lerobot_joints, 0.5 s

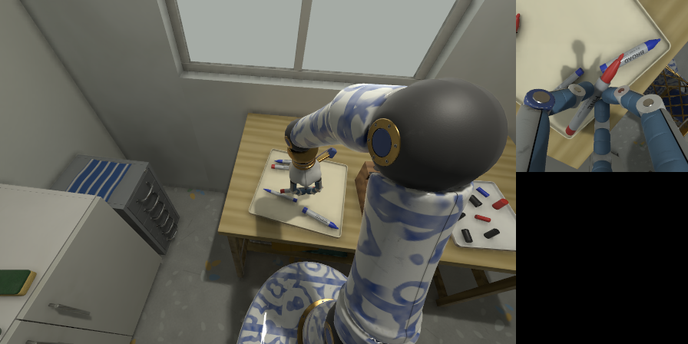R joints -13 16 6 123 -22 42 -150, 435 65 143, 10 -20 -97, -99 -11 -8, 9, tips 0 -19 146, 6 5 145, -9 6 144. Torso joints 533. Base. Camera 14 161 751, 61 8 -79, 13 -99 0
{"j1.pos": -12.9, "j2.pos": 16.1, "j3.pos": 6.0, "j4.pos": 122.7, "j5.pos": -22.0, "j6.pos": 41.8, "j7.pos": -150.4, "grip.pos": 6, "thumb_x.pos": 0.0, "thumb_y.pos": -18.6, "thumb_z.pos": 146.4, "index_x.pos": 5.7, "index_y.pos": 5.2, "index_z.pos": 145.4, "middle_x.pos": -9.3, "middle_y.pos": 5.6, "middle_z.pos": 144.5, "t1.pos": 533.3, "forward.pos": 0.0, "left.pos": 0.0, "turn_left.pos": 0.0}

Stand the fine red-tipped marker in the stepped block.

{"j1.pos": -17.7, "j2.pos": 14.3, "j3.pos": -0.6, "j4.pos": 123.9, "j5.pos": -47.1, "j6.pos": 50.8, "j7.pos": -136.5, "grip.pos": 0, "thumb_x.pos": 0.0, "thumb_y.pos": -14.8, "thumb_z.pos": 145.0, "index_x.pos": 3.2, "index_y.pos": 1.8, "index_z.pos": 143.5, "middle_x.pos": -8.2, "middle_y.pos": 4.8, "middle_z.pos": 143.9, "t1.pos": 533.3, "forward.pos": -0.1, "left.pos": 0.0, "turn_left.pos": 0.0}
